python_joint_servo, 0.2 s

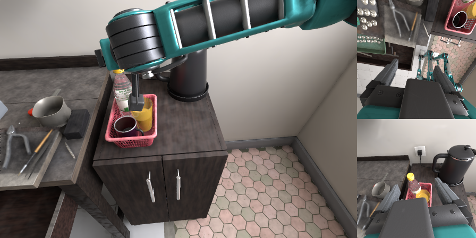R joints 105 11 -103 107 -141 73 -85, 524 70 286, 84 23 -50, 26 -97 0, 94. L joints -21 118 36 121 118 -87 44, 344 299 301, 0 0 -100, 0 -100 0, 94. Torso joints 131. Camera 120 -8 487, 69 -6 -72, -9 -100 0
right.servo_j([1.829, 0.196, -1.790, 1.861, -2.463, 1.268, -1.476])
right.gripper.move(0.094)
left.servo_j([-0.363, 2.054, 0.627, 2.111, 2.066, -1.517, 0.762])
left.gripper.move(0.094)
torso.move(0.131)

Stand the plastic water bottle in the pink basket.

right.servo_j([1.831, 0.195, -1.788, 1.863, -2.458, 1.272, -1.476])
